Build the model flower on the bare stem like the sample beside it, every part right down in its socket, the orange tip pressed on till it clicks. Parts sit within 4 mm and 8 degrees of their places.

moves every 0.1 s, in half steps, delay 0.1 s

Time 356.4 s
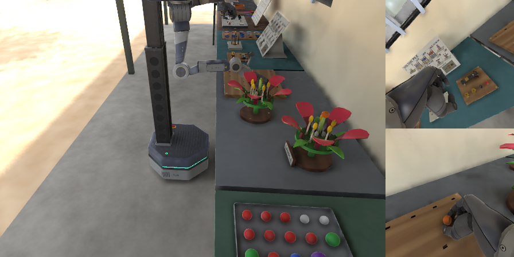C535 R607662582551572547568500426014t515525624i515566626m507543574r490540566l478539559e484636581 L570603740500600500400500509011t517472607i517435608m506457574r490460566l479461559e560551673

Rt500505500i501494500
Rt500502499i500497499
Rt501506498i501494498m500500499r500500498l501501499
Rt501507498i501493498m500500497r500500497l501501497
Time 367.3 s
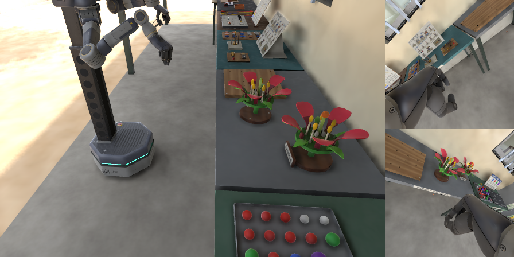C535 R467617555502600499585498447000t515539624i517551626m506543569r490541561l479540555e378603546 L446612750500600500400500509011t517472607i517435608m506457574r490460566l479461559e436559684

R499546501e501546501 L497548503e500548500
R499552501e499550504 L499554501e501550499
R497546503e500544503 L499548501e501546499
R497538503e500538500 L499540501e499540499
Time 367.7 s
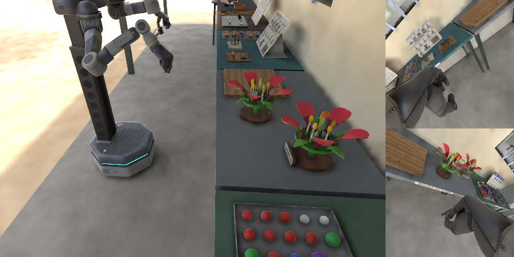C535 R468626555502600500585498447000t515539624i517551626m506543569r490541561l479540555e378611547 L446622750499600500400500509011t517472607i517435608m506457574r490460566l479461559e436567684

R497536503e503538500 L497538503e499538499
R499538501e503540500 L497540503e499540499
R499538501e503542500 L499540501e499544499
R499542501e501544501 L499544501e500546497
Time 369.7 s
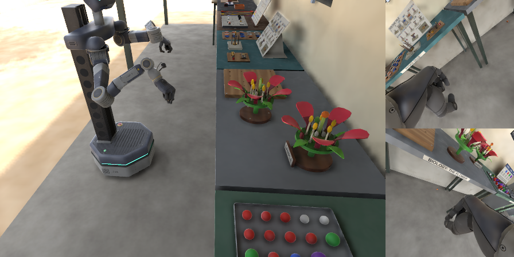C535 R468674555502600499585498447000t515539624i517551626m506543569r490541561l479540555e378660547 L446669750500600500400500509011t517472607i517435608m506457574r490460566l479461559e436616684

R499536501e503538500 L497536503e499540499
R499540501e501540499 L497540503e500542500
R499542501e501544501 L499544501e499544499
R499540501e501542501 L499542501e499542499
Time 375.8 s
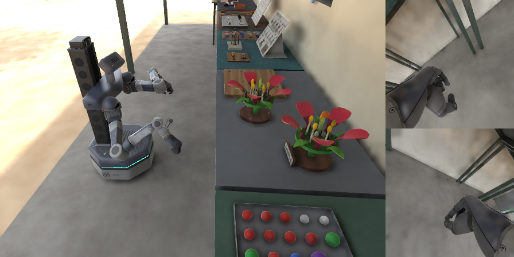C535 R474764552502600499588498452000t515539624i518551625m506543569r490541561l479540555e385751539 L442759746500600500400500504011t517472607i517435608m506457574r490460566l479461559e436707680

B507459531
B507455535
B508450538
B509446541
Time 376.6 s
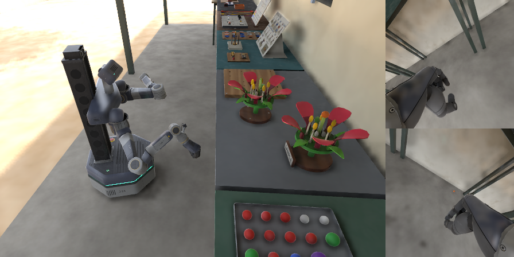C535 R507764540502600500597498476000t515539624i518551625m506543569r490541561l479540555e426751504 L427759719500600500402500478011t517472607i517435608m506457574r490460566l479461559e438707653

B512431552
B513430554
B513429555
B513429555
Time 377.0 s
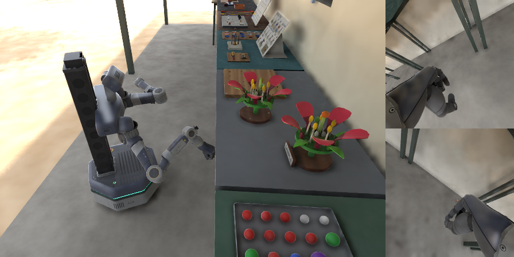C535 R527764538502600500599498490000t515539624i518551625m506543569r490541561l479540555e447751492 L421759703500600500407500464011t517472607i517435608m506457574r490460566l479461559e441707641

B513428555
B513428555
B513429555
B513431553
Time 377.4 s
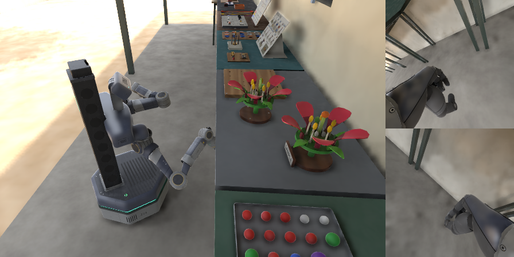C535 R553764538502600501600498509000t515539624i518551625m506543569r490541561l479540555e487751478 L418759681500600500415500447011t517472607i517435608m506457574r490460566l479461559e450707623

B512432552
B512434550
B511437549
B511440546
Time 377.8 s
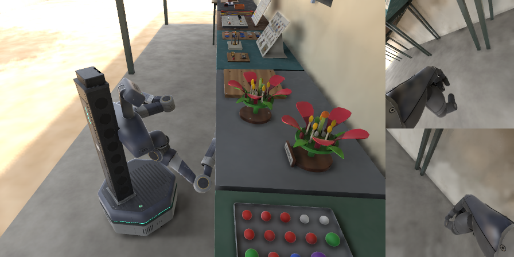C535 R574764543502600501597498524000t515539624i518551625m506543569r490541561l479540555e518751473 L418759663500600500424500435011t517472607i517435608m506457574r490460566l479461559e459707610

B510444544
B509447540
B508451537
B507456534
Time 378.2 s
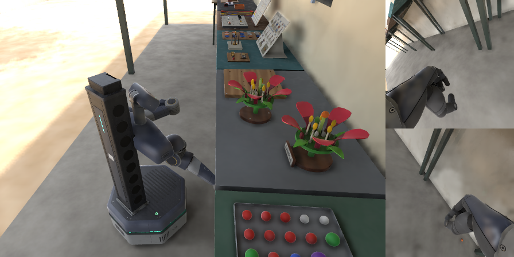C535 R588764548502600501594498535000t515539624i518551625m506543569r490541561l479540555e538751472 L420759650500600500432500427011t517472607i517435608m506457574r490460566l479461559e466707603

B506461531
B505466526
B504471522
B504476518
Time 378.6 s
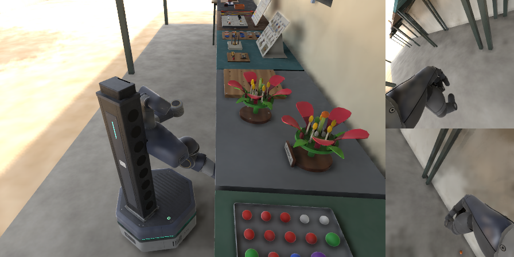C535 R600764554501600501590498544000t515539624i518551625m506543569r490541561l479540555e560751474 L423759639500600500439500420011t517472607i517435608m506457574r490460566l479461559e474707596

B503482514
B502488509
B501494505
hold
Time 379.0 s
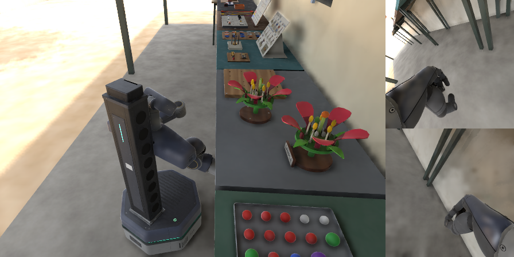C535 R604764556501600501588498547000t515539624i518551625m506543569r490541561l479540555e566751475 L424759636500600500442500419011t517472607i517435608m506457574r490460566l479461559e476707594

hold
hold
hold
B500499500
B502492500
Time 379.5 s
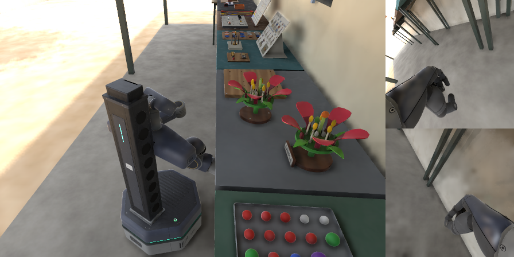C535 R604764556501600501588498547000t515539624i518551625m506543569r490541561l479540555e567751475 L424759636500600500442500419011t517472607i517435608m506457574r490460566l479461559e476707594

B506478500
B511463500
B514452500
B515447499
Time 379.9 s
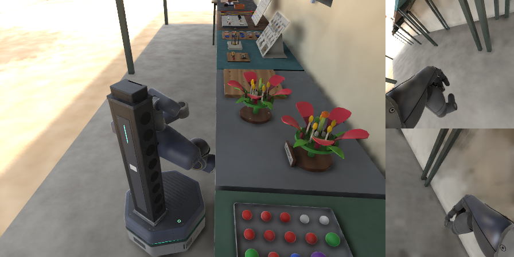C535 R612763553502600501588498547000t515539624i518551625m506543569r490541561l479540555e575751472 L432760633500600499442500419011t517472607i517435608m506457574r490460566l479461559e485707591

B515447499
B514452500
B511462500
B507475500
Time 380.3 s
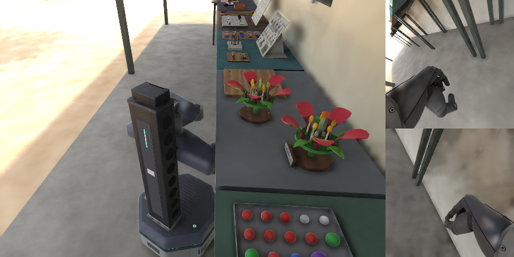C535 R634764545501600501588498547000t515539624i518551625m506543569r490541561l479540555e597751464 L455759625500600500442500419011t517472607i517435608m506457574r490460566l479461559e507707583

B503490500
hold
hold
hold
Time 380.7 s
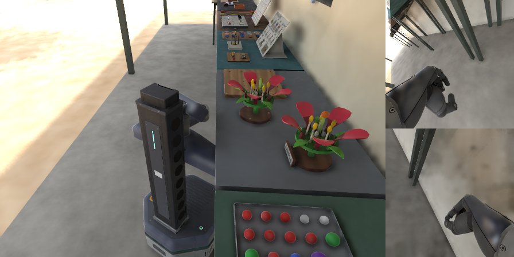C535 R641764543501600501588498547000t515539624i518551625m506543569r490541561l479540555e604751462 L461759623500600500442500419011t517472607i517435608m506457574r490460566l479461559e514707581

hold
hold
hold
R500506492501504499500
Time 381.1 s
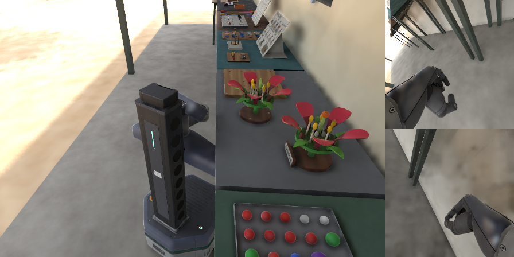C535 R640764543501600501588498547000t515539624i518551625m506543569r490541561l479540555e603751462 L461759623500600500442500419011t517472607i517435608m506457574r490460566l479461559e513707581

R502518480501512499500t500498500i499503500m500500501r500500501l500500501
R504544457504524498500t500489500i498513501m500500504r500500502l500500502
R505566436508536497500t500484500i498519500m500500505
R507580425510544495500t500486500i498517500m500500502r500500502l500500502e436568454
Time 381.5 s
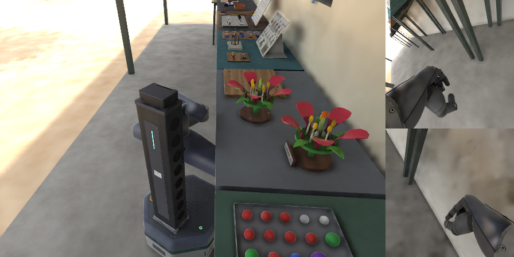C535 R641769538502600503592497538000t515536624i517555626m506543570r490541562l479540556e600755458 L461759623500600500442500419011t517472607i517435608m506457574r490460566l479461559e513707581

R508584420510548495500m500500502r500500502l500500502e429566459
R507586419508548497500e424564467
R507586419508548497500r500500502e417562478
R510584419508548494500l500499501e415558486
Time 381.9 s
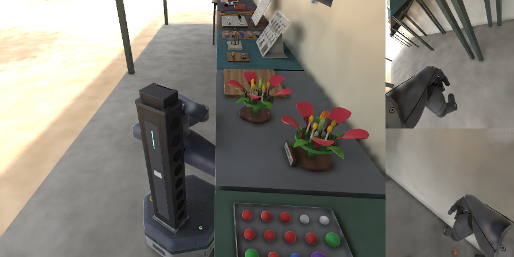C535 R644790519508599509600492499020t515523624i515572626m506543574r490541565l478540559e580774448 L461759623500600500442500419011t517472607i517435608m506457574r490460566l479461559e513707581

R510586419508548494500e415552495
R507586419508548497500t500501501l501499501e419546504
R507586419508548497500e425540513
R508586420507548496500e434534518
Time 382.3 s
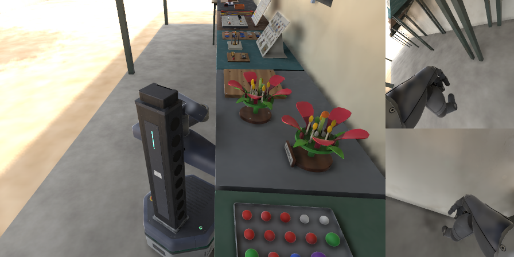C535 R646809501515598512592491463020t515523624i515572626m506543574r490541566l479539560e561784448 L461759623500600500442500419011t517472607i517435608m506457574r490460566l479461559e514707581

R510584419508548494500e444528522
R507584419510548495500e454522523
R507586419510548495500e466520528
R510584419508548497500e471524549
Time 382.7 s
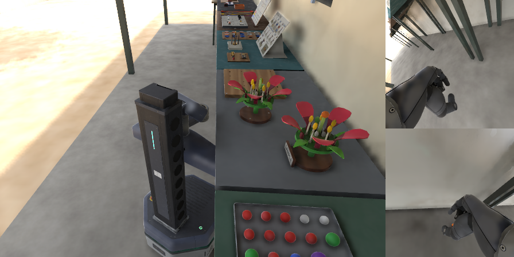C535 R649828484523597512573492432020t515523625i515572626m506543574r490541566l479539560e551789453 L461759623500600500442500419011t517472607i517435608m506457574r490460566l479461559e513707581

R511584420508548497500e480522560
R507586422508548494500e496514551
R507586422508548494500e515506533
R507582425508546497500e534496510
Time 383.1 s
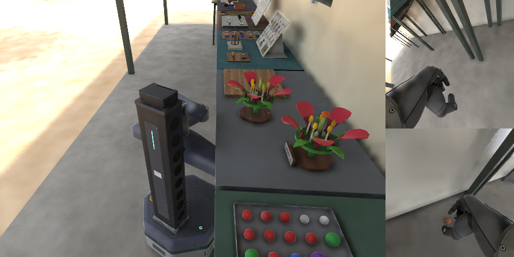C535 R651847466529595509543496410020t515523625i515572626m506543574r490541566l479539560e549793464 L461759623500600500442500419011t517472607i517435608m506457574r490460566l479461559e514707581

R509572432508542497500
R505550450506530497500
R503526473503518497500
R502508489
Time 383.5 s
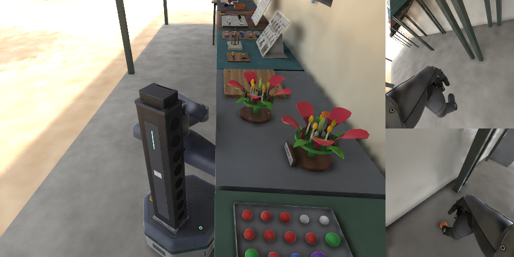C535 R652861454533594506519500402020t515523625i515572626m506543574r490541566l479539560e556791463 L461759623500600500442500419011t517472607i517435608m506457574r490460566l479461559e513707581

hold
hold
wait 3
R499500501
hold
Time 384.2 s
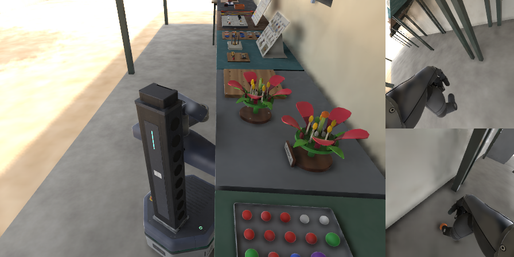C535 R653862453534594505516500401020t515523625i515572626m506543574r490541566l479539560e557791463 L461759623500600500442500419011t517472607i517435608m506457574r490460566l479461559e514707581

hold
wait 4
R500502500
R500506500
R500516500500498500500
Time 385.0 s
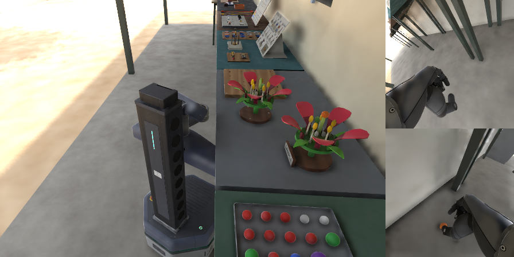C535 R653863453534594505516500401020t515523625i515572626m506543574r490541566l479539560e558791463 L461759623500600500442500419011t517472607i517435608m506457574r490460566l479461559e514707581

R500526503
R499530501500498500500
R499532501500496500500
R499532501
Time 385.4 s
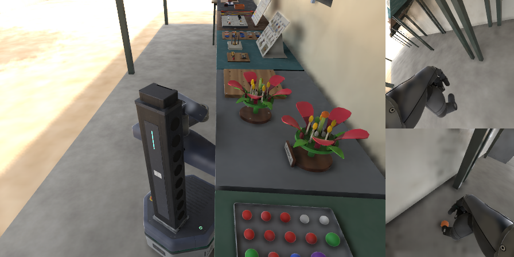C535 R653869453533594506518500402020t515523625i515572626m506543574r490541566l479539560e560790463 L461759623500600500442500419011t517472607i517435608m506457574r490460566l479461559e514707581

R500528500500498500500
R500518500501498499500
R500510500
hold
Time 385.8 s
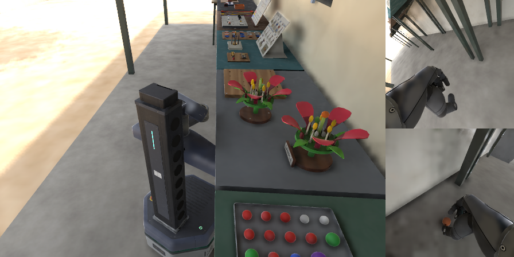C535 R653874453534594507519500402020t515523625i515572626m506543574r490541566l479539560e562789464 L461759623500600500442500419011t517472607i517435608m506457574r490460566l479461559e514707581

hold
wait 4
R499500501
R499502501
R500506500
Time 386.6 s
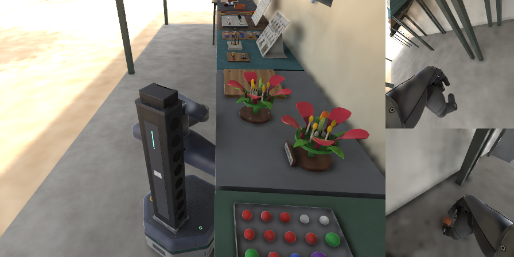C535 R652875453534594507519500402020t515523625i515572626m506543574r490541566l479539560e563789464 L461759623500600500442500419011t517472607i517435608m506457574r490460566l479461559e514707581

R500506500
R500504500
R499502499
R500500500
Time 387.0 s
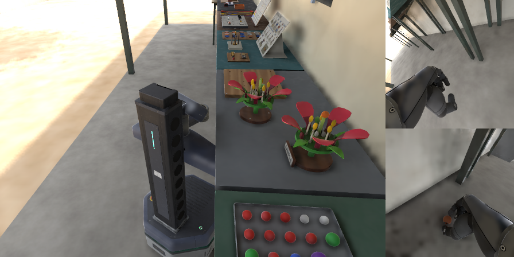C535 R652876453534594507519500402020t515523625i515572626m506543574r490541566l479539560e564789464 L461759623500600500442500419011t517472607i517435608m506457574r490460566l479461559e514707581

hold
hold
hold
Rt500506500i500495500
hold
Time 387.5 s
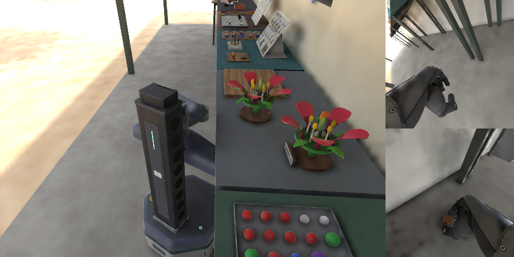C535 R652876453534594507519500402019t515523625i515572626m506543574r490541566l479539560e564789464 L461759623500600500442500419011t517472607i517435608m506457574r490460566l479461559e514707581

Rt500506500i500495500
Rt500505500i500494500
Rt500505500i500494500
Rt500505500i500494500
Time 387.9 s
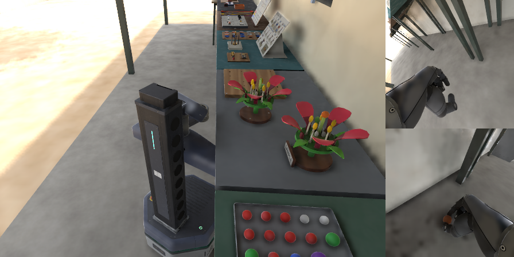C535 R652876453534594507519500402008t515531625i515565626m506543574r490541566l479539560e564789464 L461759623500600500442500419011t517472607i517435608m506457574r490460566l479461559e514707581

Ri500498500
Rt500505498i501494498m500500499r500500499l500500499
Rt501507497i502491497m500500497r500500497l500500497
Ri502490497
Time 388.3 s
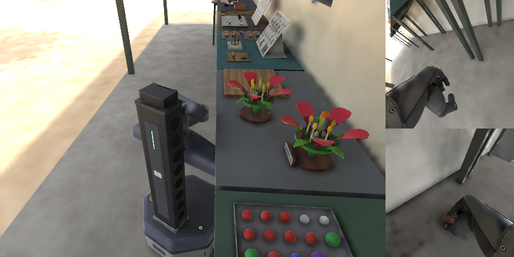C535 R652876453534594507519500402005t515533625i515562626m506543574r490541566l479539559e564789464 L461759623500600500442500419011t517472607i517435608m506457574r490460566l479461559e514707581

Rt501509498m500500497r500500497l501500497
Rm500500497r499500497l501501497
Rm500500497
Rm500500497r500500497l500500498
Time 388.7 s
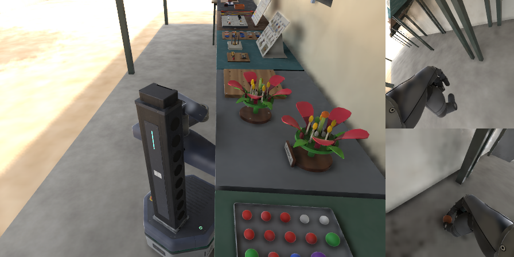C535 R652876453534594507520500402005t515533625i516562626m506544570r490541561l479539555e564789464 L461759623500600500442500419011t517472607i517435608m506457574r490460566l479461559e514707581

Rm500500497l500500498
R500494500
R500488500m500500497r500501498l500501499
R500482500
R499478499
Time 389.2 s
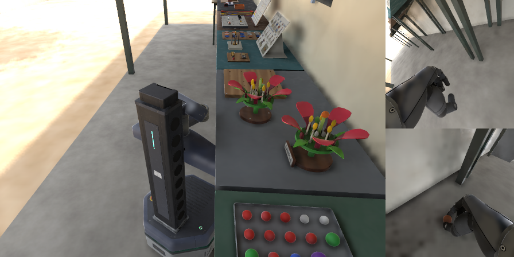C535 R652875453534594507520500402005t515533625i516562626m506544565r490541558l479540553e562789464 L461759623500600500442500419011t517472607i517435608m506457574r490460566l479461559e514707581

R499476499m500501499r499501499l500501499
R500480500
R500486500
hold
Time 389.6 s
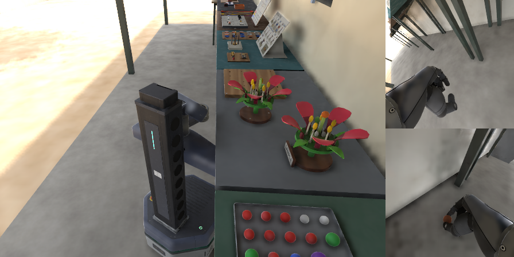C535 R652871453534594507520500402005t515533625i516562626m506545564r490542557l478541552e560790463 L461759623500600500442500419011t517472607i517435608m506457574r490460566l479461559e514707581

R500496500
hold
R500498500
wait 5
B499503500
B497509500
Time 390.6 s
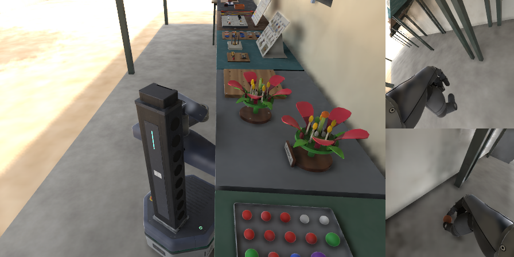C535 R652870453534594507520500402005t515533625i516562626m506545564r490542557l478541552e559790464 L461759623500600500442500419011t517472607i517435608m506457574r490460566l479461559e513707581

B494518500
B491527500
B489536500
B486544500
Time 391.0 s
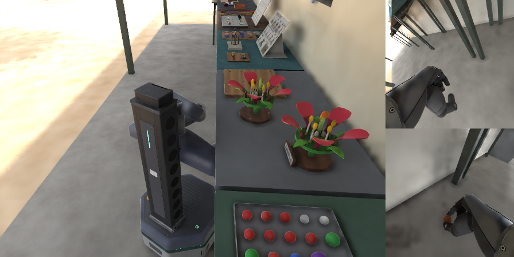C535 R645870455534594507520500402005t515533625i516562626m506545564r490542557l478541552e552790466 L454759625500600500442500419011t517472607i517435608m506457574r490460566l479461559e506707583

B484551500
Rt502508498i500491498 B482556501
B481560501
B479563500
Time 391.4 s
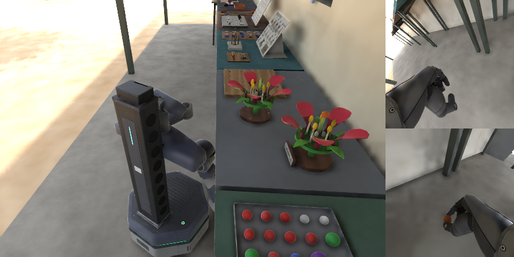C535 R624870463534594507520500402005t515533625i516562626m506545564r490542557l478541552e531790473 L432759632500600500442500419011t517472607i517435608m506457574r490460566l479461559e485707590

B479564500
B479564500
B480563500
B481560500
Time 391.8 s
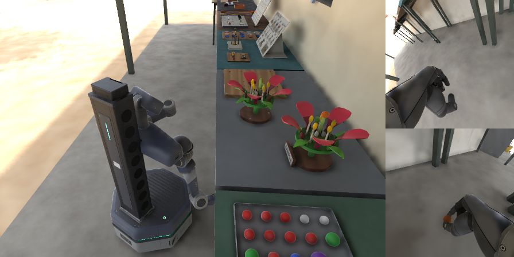C535 R592870473534594507520500402005t516533625i515562626m506545564r490542557l478541552e496790484 L401759642500600500442500419011t517472607i517435608m506457574r490460566l479461559e450707601

B482556501
B483551501
B485545500
B488537500
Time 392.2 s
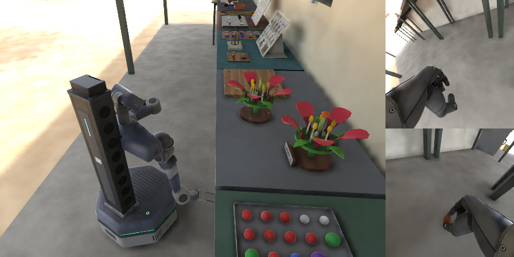C535 R571870480534594507520500402005t516533625i515562626m506545564r490542557l478541552e478790490 L379760649500600499442500418011t517472607i517435608m506457574r490460566l479461559e431707607

B491529500
B494520500
Rt500508497 B497510500
B500503498
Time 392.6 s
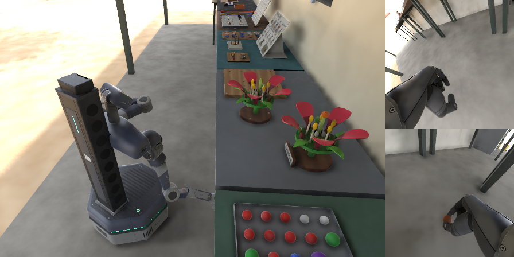C535 R557870484534594507520500402005t516533625i515562626m506545564r490542557l478541552e464790494 L365760653500600499442500419011t517472607i517435608m506457574r490460566l479461559e418707611

B502503492
B503507482
B504512472
B506516464
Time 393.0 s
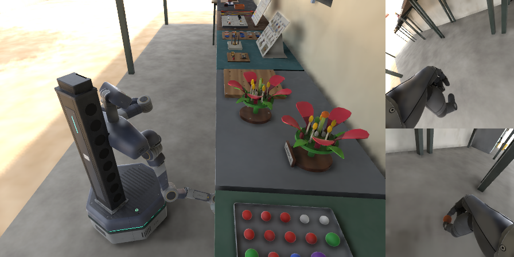C535 R555870481534594506517500401005t516533624i515562626m506545564r490542557l478541552e462790494 L368759655500600500440500420011t517472607i517435608m506457574r490460566l479461559e419707612

B509520456
B510523448
B511525441
B513528435
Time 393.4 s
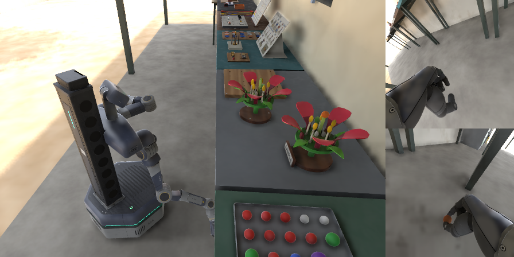C535 R543870467534594502504500400005t516533624i515562626m506545564r490542557l478541552e453790492 L380759664500600500430500429011t517472607i517435608m506457574r490460566l479461559e426707615

B514530430
Rt499508498 B515531426
B516532423
B516534420
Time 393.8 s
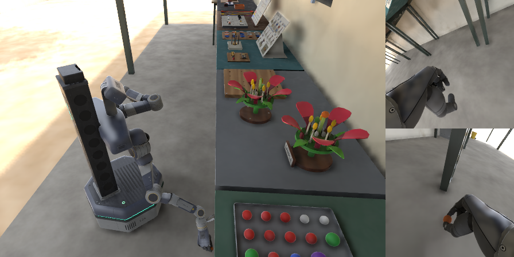C535 R521870448534594494483500401005t516533624i515562626m506545564r490542557l478541552e438790491 L403759675500600500417500445011t517472607i517435608m506457574r490460566l479461559e437707617

B516534419
B516534420
B516533422
B516532424
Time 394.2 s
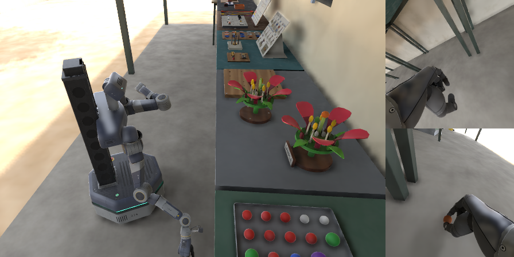C535 R492870433532594486460500408005t515533624i515562626m506545564r490542557l478541552e421790494 L432759681500600500406500467011t517472607i517435608m506457574r490460566l479461559e451707617

B515531427
B514529431
B512527436
B511524443
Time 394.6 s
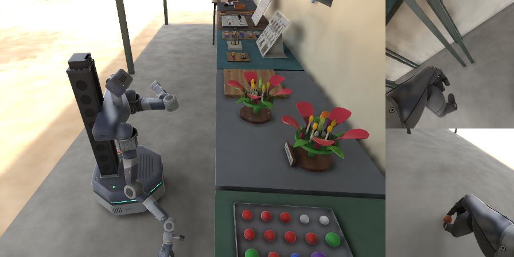C535 R459870425527594479438500421005t514533624i515562626m506545564r490542557l478541552e404790503 L463759680500600500400500491011t517472607i517435608m506457574r490460566l479461559e466707613

B509521451
B508518459
Rt502507499i502490497 B506514467
B504510475
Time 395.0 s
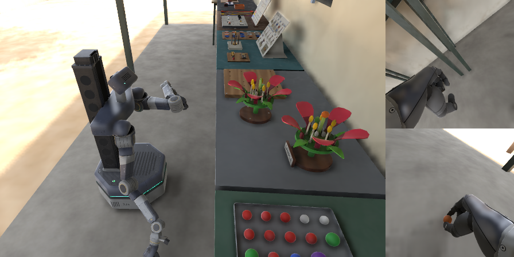C535 R441870424524594476429500430005t514533624i515562626m506545564r490542557l478541552e398790507 L478759677500600500400500504011t517472607i517435608m506457574r490460566l479461559e472707610

B502506485
B501503494
hold
hold
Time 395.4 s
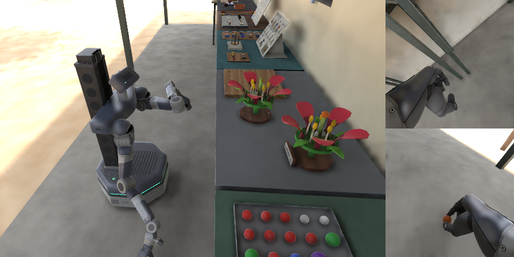C535 R433870424523594474425500434006t516533625i516561626m506545564r490542557l478541552e395790510 L484759675500600500400500509011t517472607i517435608m506457574r490460566l479461559e474707608

hold
hold
R500494500 L499496501
R500488500e500490500 L499490501e500492500
R500482500e501482499 L500484500e500484500
